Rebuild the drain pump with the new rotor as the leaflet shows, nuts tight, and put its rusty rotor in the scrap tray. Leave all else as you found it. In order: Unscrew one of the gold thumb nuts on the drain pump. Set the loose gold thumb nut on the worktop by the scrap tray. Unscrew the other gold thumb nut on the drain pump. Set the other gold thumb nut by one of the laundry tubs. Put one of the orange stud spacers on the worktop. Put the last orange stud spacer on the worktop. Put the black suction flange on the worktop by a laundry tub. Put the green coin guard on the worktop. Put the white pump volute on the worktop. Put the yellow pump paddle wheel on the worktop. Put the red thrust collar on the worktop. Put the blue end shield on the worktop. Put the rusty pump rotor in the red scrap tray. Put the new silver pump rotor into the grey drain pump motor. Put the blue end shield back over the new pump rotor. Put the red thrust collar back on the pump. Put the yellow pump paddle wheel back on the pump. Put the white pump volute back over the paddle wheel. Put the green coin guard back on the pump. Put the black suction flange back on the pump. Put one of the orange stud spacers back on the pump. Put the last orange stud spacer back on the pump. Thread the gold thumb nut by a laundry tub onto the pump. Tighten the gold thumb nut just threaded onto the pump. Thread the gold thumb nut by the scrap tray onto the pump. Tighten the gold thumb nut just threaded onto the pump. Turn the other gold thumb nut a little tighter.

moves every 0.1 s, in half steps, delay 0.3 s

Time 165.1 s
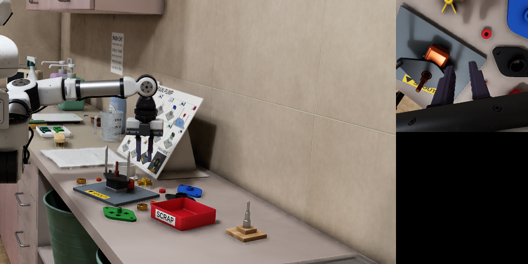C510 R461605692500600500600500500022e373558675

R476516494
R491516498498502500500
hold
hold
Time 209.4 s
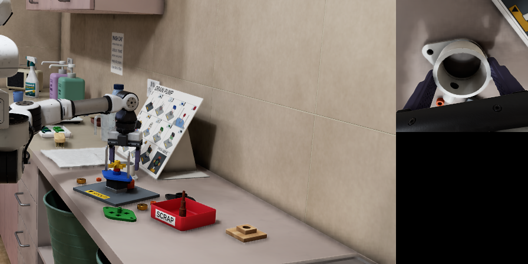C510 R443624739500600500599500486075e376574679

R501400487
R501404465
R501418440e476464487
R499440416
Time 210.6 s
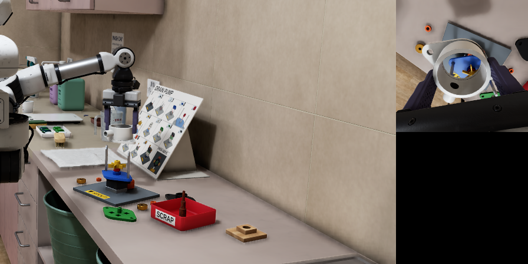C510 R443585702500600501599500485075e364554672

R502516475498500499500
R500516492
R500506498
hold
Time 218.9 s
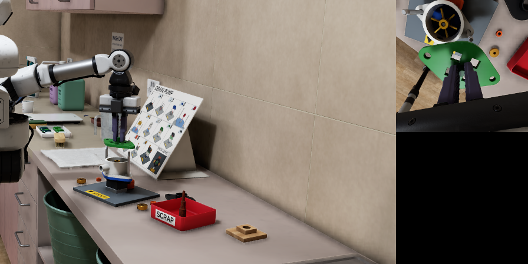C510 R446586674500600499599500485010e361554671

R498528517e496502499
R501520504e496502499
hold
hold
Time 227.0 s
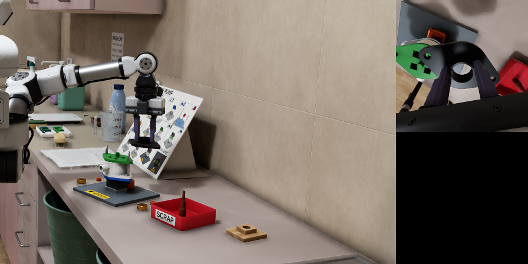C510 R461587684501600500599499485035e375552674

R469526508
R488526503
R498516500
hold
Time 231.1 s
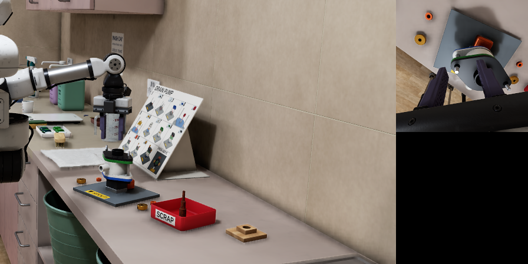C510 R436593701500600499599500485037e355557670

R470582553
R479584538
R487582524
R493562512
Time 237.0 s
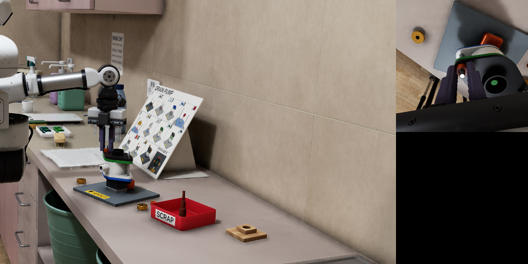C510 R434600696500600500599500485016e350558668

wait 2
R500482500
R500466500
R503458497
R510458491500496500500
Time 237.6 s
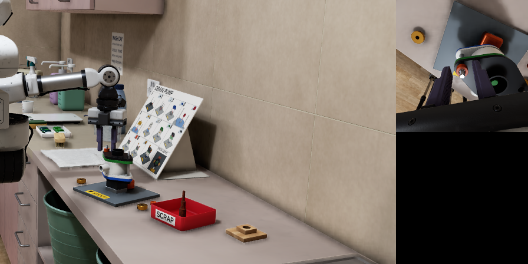C510 R434600696500600500599500485032e350558668

R528474479500490500500
R547490464500484500500
R566500450500478500500
R576502442500472500500
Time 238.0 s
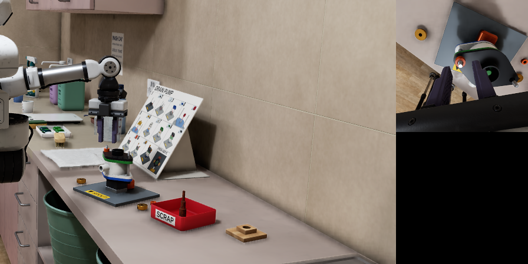C510 R435592696500600500599500486032e352554667

R581502436498472500500
R581504438498472500500e567486512
R580516441500472500500e570514524
R574532442500472500500e567520522
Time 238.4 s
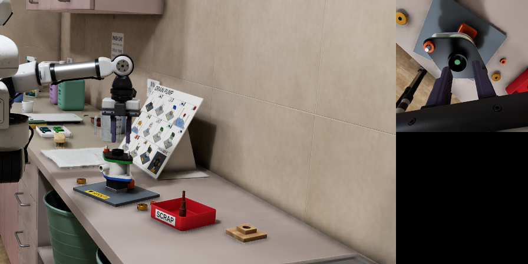C510 R448591686500600500600500502032e361549669

R565554449500476498500e558518516
R552572460500480498500
R536586472500486500500
R521594484500492500500
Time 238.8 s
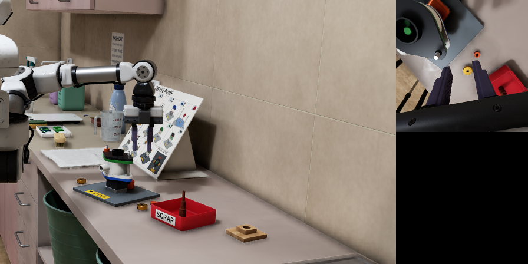C510 R465594672499600500597501523032e377549672

R511592493
R503582497
R500560500
R498538500
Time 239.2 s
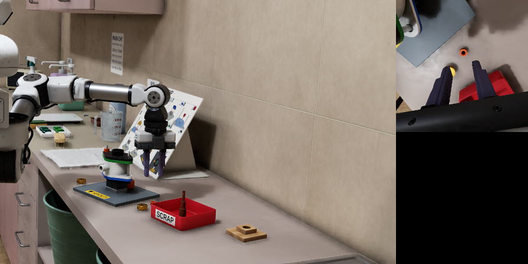C510 R474612666499600500594501534032e385554675

R498518500
hold
hold
hold
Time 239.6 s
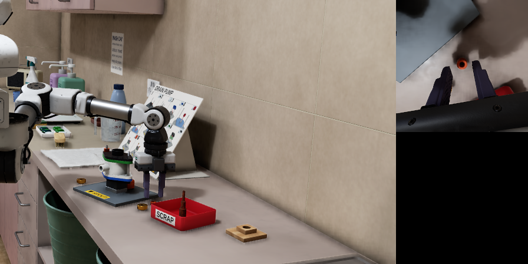C510 R474626666500600500594500534032e385560677

R500508500
R500516500
R500518502
R500516502500500500468
R500510500
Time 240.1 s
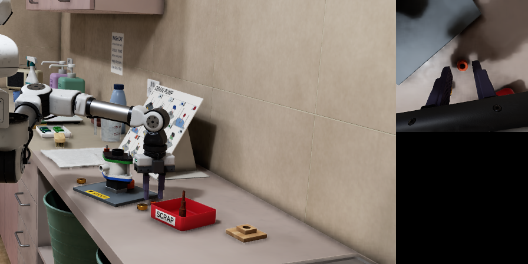C510 R474627666500600500594500534032e385561677

hold
hold
R500500500
hold
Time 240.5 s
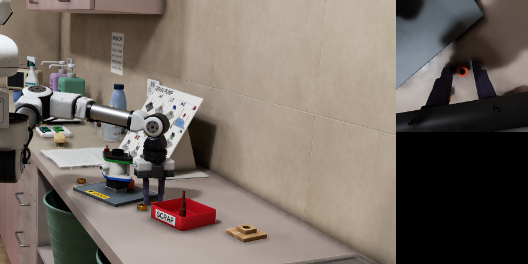C510 R474631666500600500594500534026e385562678

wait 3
R500492500
R500480500
R500460500
R500440500
R500422500e496472491
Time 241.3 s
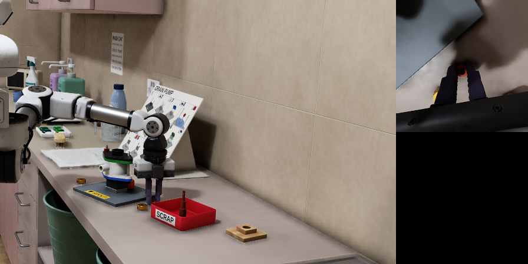C510 R474630666500600500594500534016e385562678

R497408503500502500500
R485408508500510500500
R473412515500520500500
R462430522500526500500
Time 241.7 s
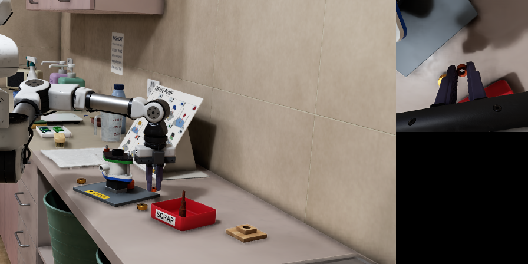C510 R474618666500600500594500534016e385557676

R455446528500530500500
R453460528500532502500
R453466528500532502500
R455470528500532500500
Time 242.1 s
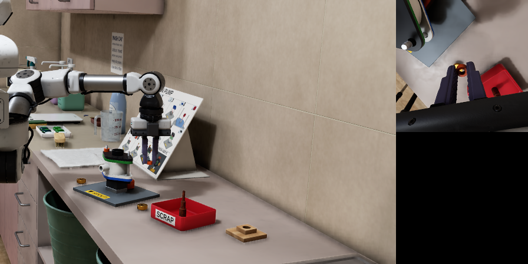C510 R469599669501600500598499522016e379551673

R457472527500530500500
R466478521500524502500
R479486514500516502500
R491494506
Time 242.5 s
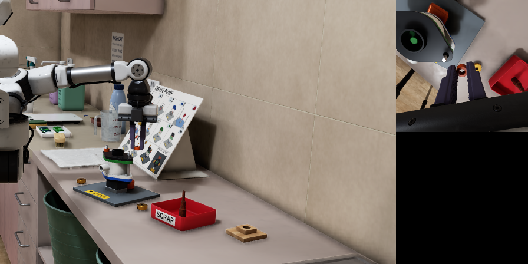C510 R459591675500600500600500498016e370551672

hold
hold
hold
R500508500
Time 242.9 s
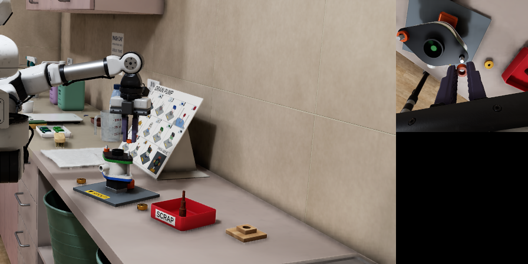C510 R453588678500600500599500485016e367552672

R500518500
R500524500
R500524500
R500522500
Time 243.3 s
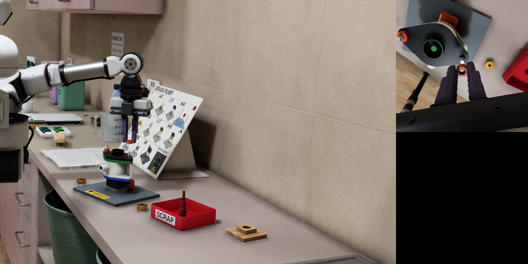C510 R453589678500600500599500485016e367552672

R500520500
R500522500
R500524500e498520507
R500524500e498520507
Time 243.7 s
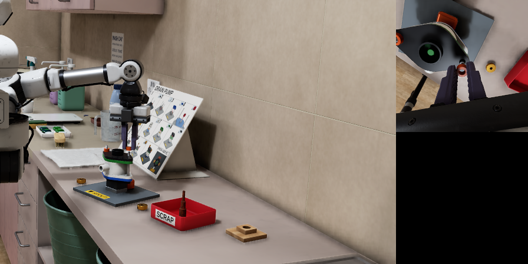C510 R453594678500600500599500485016e366554672

R500520500
R500510500
hold
R500502500
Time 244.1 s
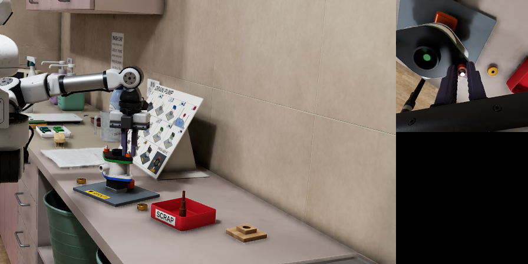C510 R453599678500600500599500485016e366558674

hold
R500502500500500500516
hold
hold
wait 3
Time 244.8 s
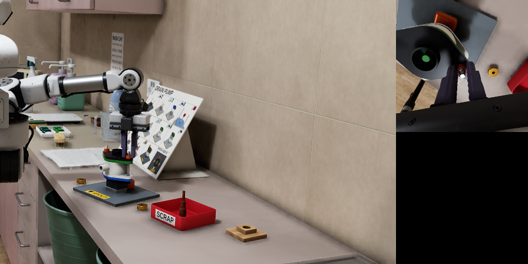C510 R453600678500600500599500485015e365558674

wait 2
R500482500
R500466500
R497458503
R490460509500496500511
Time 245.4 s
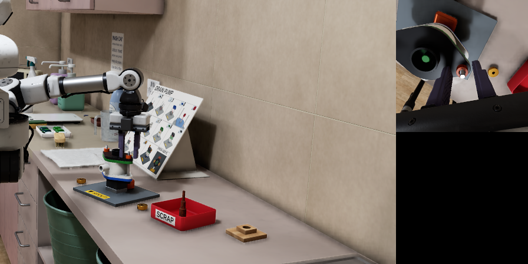C510 R453600678500600500599500485031e365558674

R471474524500490500500
R454490538500484500500
R435500551500478500500
R424502560500474500500
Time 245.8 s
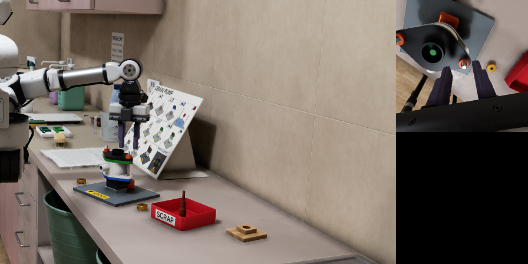C510 R452592679500600500599500486031e365554672

R420502566500472500500
R420504566500472500500
R421514563500472500500
R422526561500474500500
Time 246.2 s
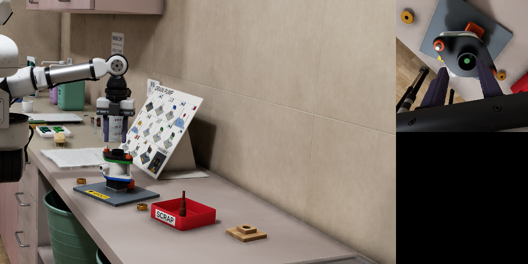C510 R439591689500600500600500502042e355555669

R431546554500478500500
R443566545500480502500
R459584533500486502500e472548497
R473594523500490500500
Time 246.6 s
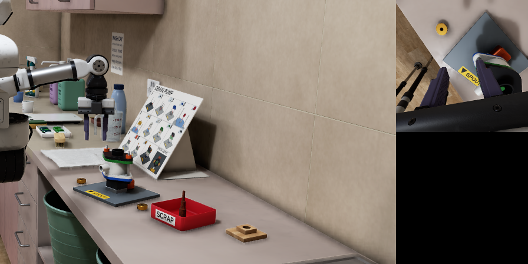C510 R422594703500600500597500522042e344558665

R486592512
R495582503
R498560500
R500538500
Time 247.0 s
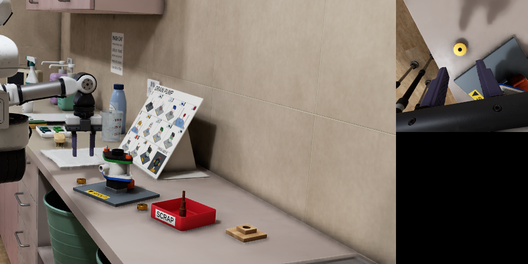C510 R412611711500600499594500533042e338567664

R500518500
hold
hold
hold
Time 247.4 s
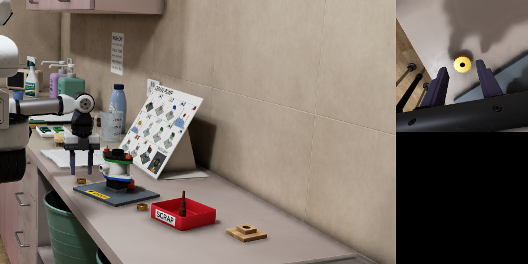C510 R412625711500600499594500534042e336574664

hold
R502512500
R502522500
R500524500
R498520500500498500460
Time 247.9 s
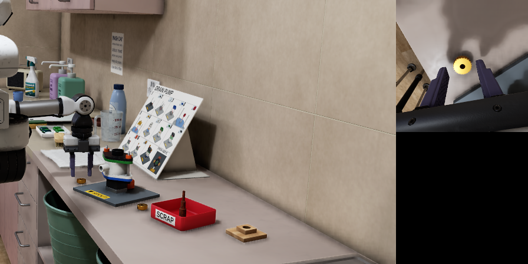C510 R412626711500600500594500534042e336574664

R500514500502498500460
R500508500502500500460
hold
R500500500498500500467
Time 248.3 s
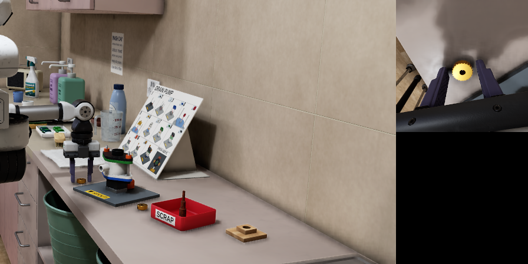C510 R412630711500600500594500535042e336576664

hold
hold
hold
hold
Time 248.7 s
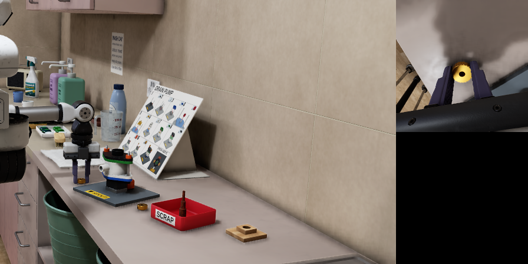C510 R412631711500600500594500534026e335577664

hold
R500492500
R500482500
R500460500
R501436498
R510418491
R521410484
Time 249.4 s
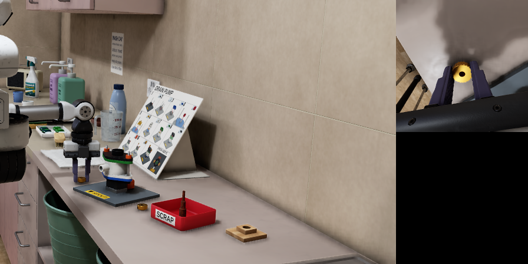C510 R412629711500600499594500534026e336576664

R537412474
R551420466
R559426463e540462513
R558428461e542464512
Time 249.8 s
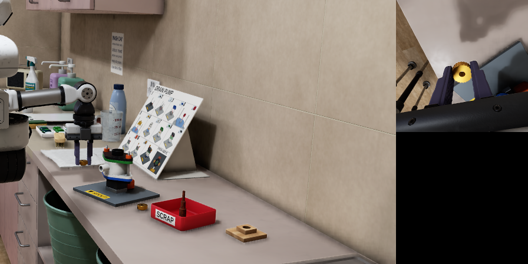C510 R414613710500600500594500534026e338567664

R553432464
R548440467
R535456477
R521472486
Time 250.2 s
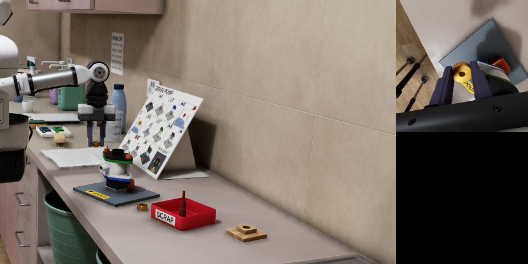C510 R426596702500600500594500534026e346558666

R511486493
hold
hold
hold
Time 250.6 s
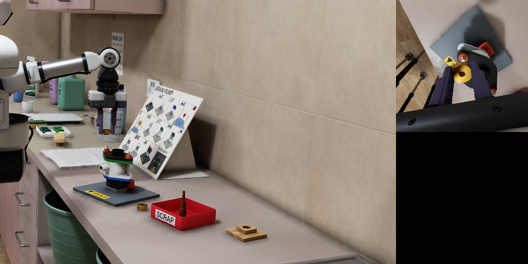C510 R434586697500600500594500535026e353552667

R498516500
R498530500
R498536500
R498536499
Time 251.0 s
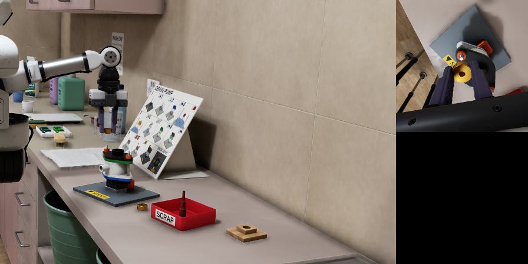C510 R434586696500600500594500534026e353552667

R500530498
R500520500
R500516500
R500514500
